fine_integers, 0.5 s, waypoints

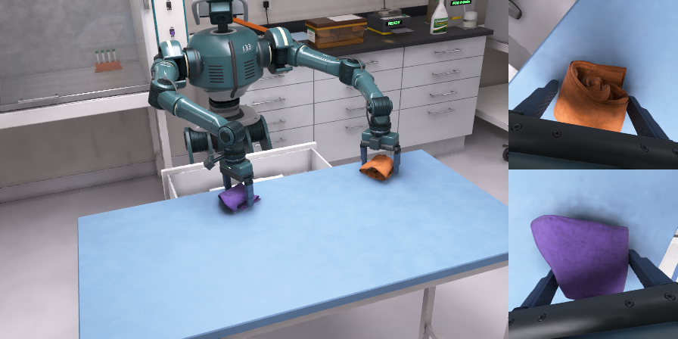R 613 -133 857, 5 2 -100, -93 -36 -5, 99. L 608 358 859, 4 4 -100, 83 56 6, 103. Base. Camera 1954 -465 1648, -86 25 -45, 30 95 -5
61283,-13283,85719,-25546,17533,-540,9937,60771,35771,85867,14665,27525,809,10297,0,0,0

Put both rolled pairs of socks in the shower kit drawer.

61218,-13280,85631,-25522,17549,-568,9700,60814,35789,85759,14667,27514,828,9700,1,11,0
